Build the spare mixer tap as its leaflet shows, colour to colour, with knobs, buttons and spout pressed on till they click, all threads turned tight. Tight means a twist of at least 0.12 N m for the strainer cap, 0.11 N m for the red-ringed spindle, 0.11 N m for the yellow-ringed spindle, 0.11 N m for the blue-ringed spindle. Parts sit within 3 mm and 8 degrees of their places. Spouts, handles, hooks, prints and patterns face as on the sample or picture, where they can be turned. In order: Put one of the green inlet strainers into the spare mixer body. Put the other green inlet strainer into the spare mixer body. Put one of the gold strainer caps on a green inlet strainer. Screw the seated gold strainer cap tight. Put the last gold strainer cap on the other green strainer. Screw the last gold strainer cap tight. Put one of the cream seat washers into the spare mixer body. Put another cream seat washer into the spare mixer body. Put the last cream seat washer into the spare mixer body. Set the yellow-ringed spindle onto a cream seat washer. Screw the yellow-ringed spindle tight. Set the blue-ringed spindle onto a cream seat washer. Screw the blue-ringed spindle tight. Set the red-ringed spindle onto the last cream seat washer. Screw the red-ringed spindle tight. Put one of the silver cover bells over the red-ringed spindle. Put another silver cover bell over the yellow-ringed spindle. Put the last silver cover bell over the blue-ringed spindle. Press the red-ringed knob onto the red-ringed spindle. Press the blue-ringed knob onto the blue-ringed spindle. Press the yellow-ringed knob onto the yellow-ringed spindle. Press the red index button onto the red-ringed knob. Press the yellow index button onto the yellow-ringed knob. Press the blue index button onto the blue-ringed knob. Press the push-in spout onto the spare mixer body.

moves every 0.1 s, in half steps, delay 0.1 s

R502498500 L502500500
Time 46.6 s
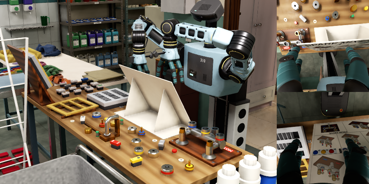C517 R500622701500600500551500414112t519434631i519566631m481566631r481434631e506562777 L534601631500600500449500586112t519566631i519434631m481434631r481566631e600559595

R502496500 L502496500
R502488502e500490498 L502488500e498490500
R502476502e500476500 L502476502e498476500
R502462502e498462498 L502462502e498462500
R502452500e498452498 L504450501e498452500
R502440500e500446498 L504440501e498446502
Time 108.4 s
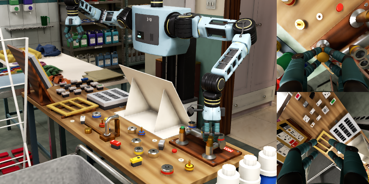C517 R410578748500600500599500484027t519478631i519522631m481522631r481478631e445555807 L567643562500600500519500598004t520510629i519490629m481488630r481512630e608550614

Lt499508502i500495501m500496500r500504500
Lt499514502i500486502m500488501r500512501
Lt499514502i500485502m500487501r500513501
L500500502500500500500t499512501i500486501m500487501r500513501
L500500502t500504501i500494501m500494501r500506501
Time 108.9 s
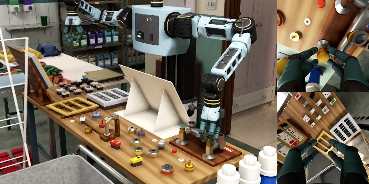C517 R410578748500600500599500484027t519478631i519522631m481522631r481478631e445555808 L567643562500600500550500587029t519523631i519478631m481478631r481522631e608549614

Li500498500r500501500
Lt500499500m500501500r500499500
Li500501500m500501500
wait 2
L502498502500450500500e501504504
L502498502500402500500
L500498502500364500500e503504506
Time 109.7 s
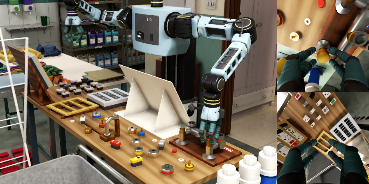C517 R410578748500600500599500484027t519478631i519522631m481522631r481478631e445555808 L567643562500600500545500589034t518525631i519475631m481475631r481525631e608549614

L500500502500354500500
L500498502498350500500e503508506
L502498500498350500500
L500498502498350500500
L502500502500350502500e500504502
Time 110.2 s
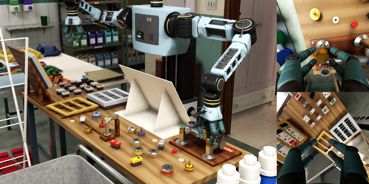C517 R409578748500600500599500484027t519478631i519522631m481522631r481478631e445555808 L567643562500600500444500583034t518525631i519475631m481475631r481525631e608550614

L500500502500352502500
L502498502500352500500
L500498502500352500500e502502504
L500498502500350500500
L500498502500350500500e500508502
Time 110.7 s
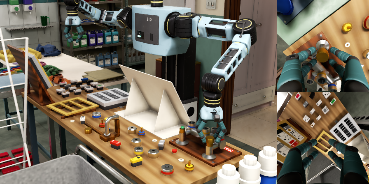C517 R410578748501600500599499484027t519478631i519522631m481522631r481478631e445555808 L567643562500600500401500486034t518525631i519475631m481475631r481525631e608550615

L500498502500350500500
L500498502500352500500e502504504
L500500500500352500500
L500498500500352500500e502506504
L502498500500350500500
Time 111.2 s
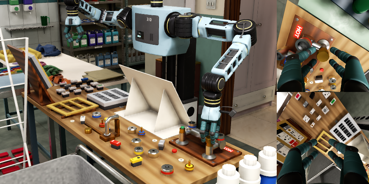C517 R410578748501600500599499484027t519478631i519522631m481522631r481478631e445555808 L567643562500600500469500405034t518525631i519475631m481475631r481525631e609551615

L502498502500350500500e500508502
L502498502500350500500
L500498502500350500500e502504504
L500500502500352500500t500496500i500504500m500504500r500496500
L500500502500352500500t500496499i500506499m500505499r500495499e502506504
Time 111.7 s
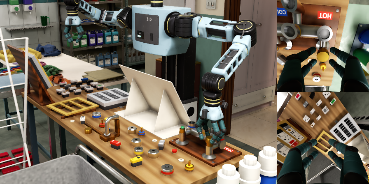C517 R410578748500600500599500484027t519478631i519522631m481522631r481478631e445555808 L567642562500600500572500430034t518525631i519475631m481475631r481525631e609552616

L502498502500352500500t500496500i500503500m500503500r500497500
L502498502500350500500t500496499i500506499m500506499r500495499e503510506
L502498502500358500500t500496500i500504500m500504500r500497500
L500500502500400500500t500494500i500505500m500506500r500494500
L500500502500448500500t500497499i500505498m500505498r500495499
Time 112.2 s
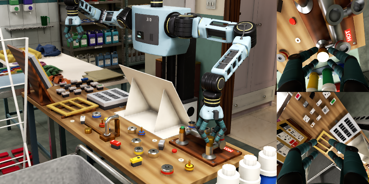C517 R409578748500600500599500484027t519478631i519522631m481522631r481478631e445555808 L567642562500600500594500533022t518520630i519482631m481481630r481519630e609553616

Lt500497501i500503501m500503501r500498501
Lt500496501i500503501m500503501r500497501
Lt500497501i500502501m500498501r500502501
Lt500499500m500501500r500500501
Lt500496498i500506497m500508497r500493497
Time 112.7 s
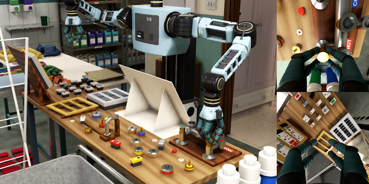C517 R410578748500600500599500484027t519478631i519522631m481522631r481478631e445555808 L567642562500600500584500554012t518515632i519486631m481484631r481516631e609553616

Lt500493496i500512495m500514494r500487495
Lt500493497i500510496m500512496r500489496
L502498500500508500500t500493497i500510496m500511495r500489496
L502498502500550500500m500511496
L502498502500596500500e500500500
